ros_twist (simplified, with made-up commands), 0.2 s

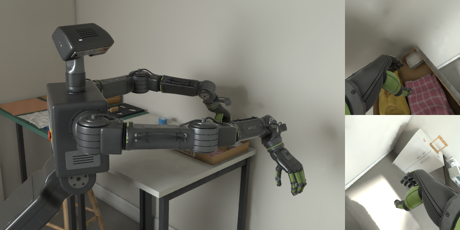R 692 -259 63, 0 3 -100, 50 -87 -3, 54, tips 15 13 124, 21 81 125, 4 81 125, -13 82 122, -28 84 109. L 659 226 92, -7 0 -100, -91 -42 6, 70, tips 15 -4 124, 21 -90 125, 4 -89 125, -12 -90 122, -28 -92 108. Base. Camera -130 -1397 753, 31 90 -31, 95 -32 2

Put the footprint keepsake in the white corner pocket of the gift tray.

right_twist: {linear: {x: 0.000, y: 0.000, z: 0.000}, angular: {x: 0.00, y: 0.00, z: 0.00}}
right_gripper: {position: 0.053}
right_thumb: {thumb_x: 0.000, thumb_y: 0.000, thumb_z: 0.000}
right_index: {index_x: 0.000, index_y: 0.000, index_z: 0.000}
right_middle: {middle_x: 0.000, middle_y: 0.000, middle_z: 0.000}
right_ring: {ring_x: 0.000, ring_y: 0.000, ring_z: 0.000}
right_little: {little_x: 0.000, little_y: 0.000, little_z: 0.000}
left_twist: {linear: {x: 0.030, y: 0.046, z: 0.009}, angular: {x: -0.01, y: -0.17, z: 0.06}}
left_gripper: {position: 0.071}
left_thumb: {thumb_x: 0.000, thumb_y: 0.000, thumb_z: 0.000}
left_index: {index_x: 0.000, index_y: 0.000, index_z: 0.000}
left_middle: {middle_x: 0.000, middle_y: 0.000, middle_z: 0.000}
left_ring: {ring_x: 0.000, ring_y: 0.000, ring_z: 0.000}
left_little: {little_x: 0.000, little_y: 0.000, little_z: 0.000}
cmd_vel: {linear: {x: 0.000, y: 0.000}, angular: {z: 0.00}}
